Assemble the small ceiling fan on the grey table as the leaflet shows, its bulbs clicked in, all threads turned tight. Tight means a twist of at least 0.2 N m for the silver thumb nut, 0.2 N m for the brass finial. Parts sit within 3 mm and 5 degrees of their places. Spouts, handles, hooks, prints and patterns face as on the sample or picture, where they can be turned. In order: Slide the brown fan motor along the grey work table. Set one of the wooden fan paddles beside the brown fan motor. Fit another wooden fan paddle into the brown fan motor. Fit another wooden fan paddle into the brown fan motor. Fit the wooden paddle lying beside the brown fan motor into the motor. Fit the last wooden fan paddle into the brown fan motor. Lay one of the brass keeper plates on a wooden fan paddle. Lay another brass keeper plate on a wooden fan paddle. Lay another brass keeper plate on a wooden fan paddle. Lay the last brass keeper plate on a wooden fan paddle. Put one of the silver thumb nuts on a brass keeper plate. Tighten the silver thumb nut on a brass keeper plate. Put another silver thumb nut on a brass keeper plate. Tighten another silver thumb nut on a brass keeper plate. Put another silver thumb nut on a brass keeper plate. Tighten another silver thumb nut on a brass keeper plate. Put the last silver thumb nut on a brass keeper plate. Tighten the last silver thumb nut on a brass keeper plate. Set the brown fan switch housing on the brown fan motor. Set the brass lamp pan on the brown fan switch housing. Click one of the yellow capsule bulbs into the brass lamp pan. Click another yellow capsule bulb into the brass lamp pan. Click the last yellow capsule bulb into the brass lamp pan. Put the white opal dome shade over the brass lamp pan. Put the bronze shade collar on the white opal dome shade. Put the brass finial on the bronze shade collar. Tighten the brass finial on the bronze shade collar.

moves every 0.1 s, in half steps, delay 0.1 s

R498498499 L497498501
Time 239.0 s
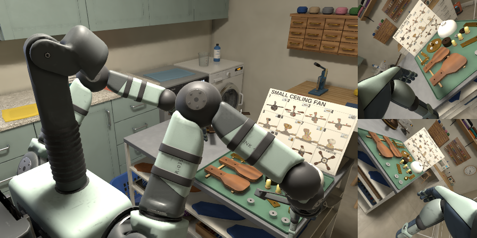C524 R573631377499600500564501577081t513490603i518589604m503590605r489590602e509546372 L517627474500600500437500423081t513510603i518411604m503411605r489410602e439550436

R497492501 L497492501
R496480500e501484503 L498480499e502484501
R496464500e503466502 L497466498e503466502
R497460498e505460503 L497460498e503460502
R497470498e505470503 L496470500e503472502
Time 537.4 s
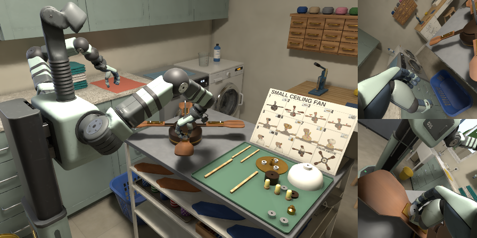C524 R504647525500600500401500515017t503523603i515552605m503553605r490547602e497565472 L409606599500600500441500420048t513491604i517430606m504430605r490429603e331562569

hold
Rt523537481
hold
hold
hold
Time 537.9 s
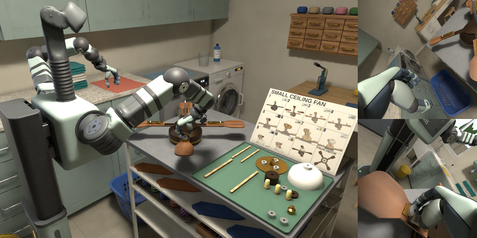C524 R504647525500600500402500518017t503523603i515552605m503553605r490547602e497564471 L409606599500600500441500419048t513491604i517430606m504430605r490429603e331562569

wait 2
Rt514520495i501490497m500494498
Rt499500500i500499500m500499500
Rt500499500i500501500m500501500r500501500
R500498496
Rt502500500i499501500m500501500r500502500
Rt502499500i499501500m500501500r500502500
Rt503495500i499505500m500505500r500506500
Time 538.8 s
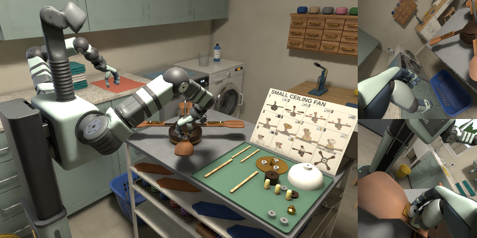C524 R504647525500600500402500519021t501521603i515554605m503555606r490548602e497564470 L409606599500600500441500420048t513491604i517430606m504430605r490429603e331562570

Rt508493500i501510499m500509499r500511500
Rt509494501i501512499m500509499r500511500
Rt507498501i502507500m500504500r500510500
Ri502501501
Rt502501501
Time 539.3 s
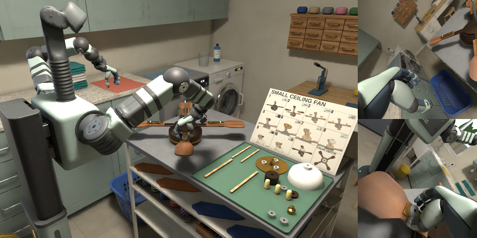C524 R504647525500600500402500519038t510514604i516565605m503564605r490560602e497564470 L409606599500600500441500420048t513491604i517430606m504430605r490429603e331562569

R500488496t501501500
R502468494t501501500
R515462476500510500500
R536480450500524500500e512482444
R554498425500534500500e518488431
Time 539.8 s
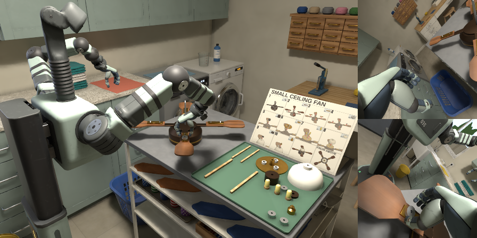C524 R505642523500600499402500521036t512515604i517563606m503563605r490563602e497561467 L409606599500600500441500420048t513491604i517430606m504430605r490429603e331562569

R563508415500538500500
R565512416500540500500
R564512417500540500500
R561510418500538500500
R562510416500538500500
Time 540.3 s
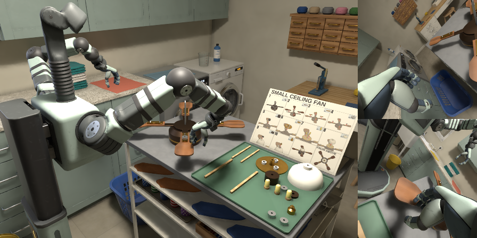C524 R521644503500600500415500553036t512515604i517563606m503563605r490563602e501559449 L409606599500600500441500420048t513491604i517430606m504430605r490429603e331562569

R561512418500538500500
R562512416501538498500
R564512417499538497500
R561510418498538499500
R561510418500540500500
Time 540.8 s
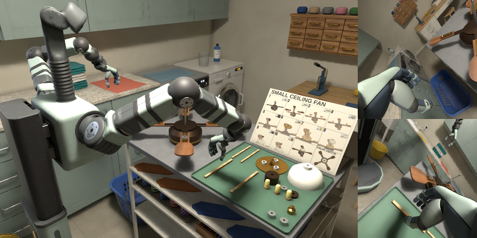C524 R538647482500600500438500579036t512515604i517563606m503563605r490563602e503562433 L409606599500600500441500420048t513491604i517430606m504430605r490429603e331562569

R561510418500538500500
R563512419500538500500
R563512419500538500500
R561512418500538500500
R561510418498538499500
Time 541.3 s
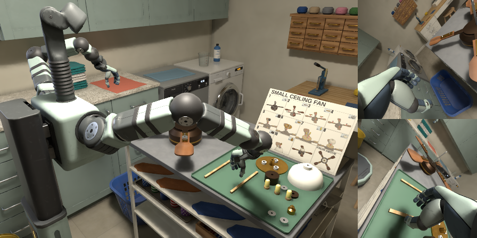C524 R556650461500600500470500595036t512515604i517563606m503563605r490563602e505570419 L409606599500600500441500420048t513491604i517430606m504430605r490429603e331562569

R561510418498540499500
R561510418498540499500
R558512423501538498500
R558516428501538498500
R545526441498534499500
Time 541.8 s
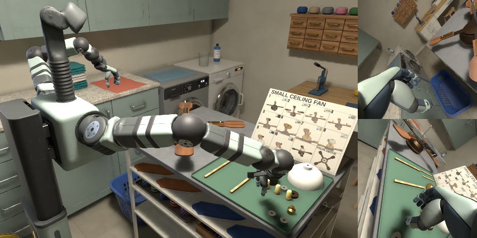C524 R573654440499600500505500600036t512515604i517563606m503563605r490563602e506582411 L410606599500600500441500420048t513491604i517430606m504430605r490429603e331562569

R525536464498530499500
R510532485500520500500
R500516496
R498502499499502497500
hold
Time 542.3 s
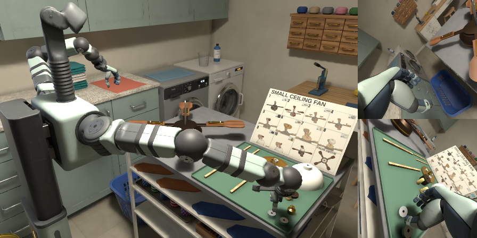C524 R580661431499600500527500596036t512515604i517563606m503563605r490563602e507592410 L410606599500600500441500420048t513491604i517430606m504430605r490429603e331562569

hold
R496498500500500500500
hold
R496498502
R495498504
R493498503
hold
